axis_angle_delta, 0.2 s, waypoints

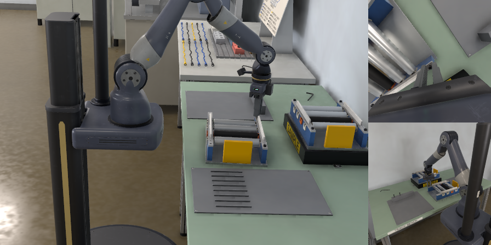R 522 40 75, 0 0 -100, 41 91 0, 15. Base. Camera 184 -1636 756, 4 92 -40, 100 -3 4

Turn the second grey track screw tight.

position: 0.0 0.1 0.0; rotation: 0.00 0.01 1.00 15.3; gripper: 0.0
